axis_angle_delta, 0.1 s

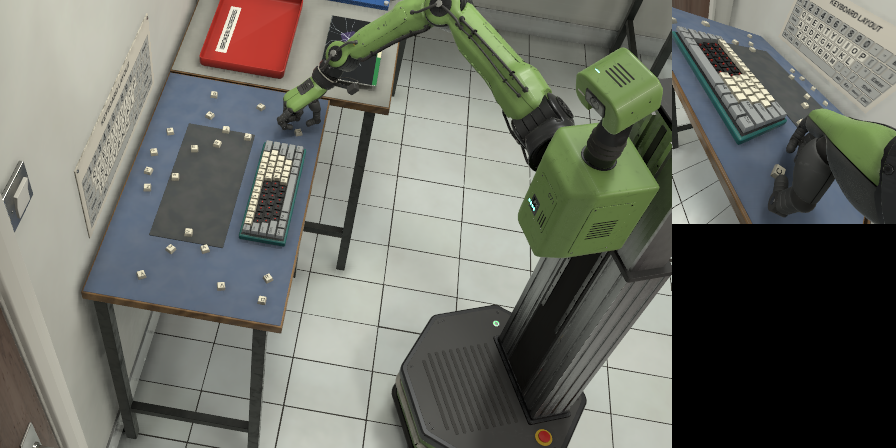R 493 -526 19, 2 7 -100, 99 11 2, 21, tips 16 22 106, 17 71 107, 6 44 74, -10 40 66. Base. Camera 908 873 1517, -23 -57 -79, -96 24 10

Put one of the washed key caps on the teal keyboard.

position: 0.0 -0.1 -0.1; rotation: -0.20 0.38 -0.90 0.6; gripper: 2.1; thumb: 0.0 0.0 0.0; index: 0.0 0.0 0.0; middle: 0.0 0.0 0.0; ring: 0.0 0.0 0.0
base: 0.0 0.0 0.0
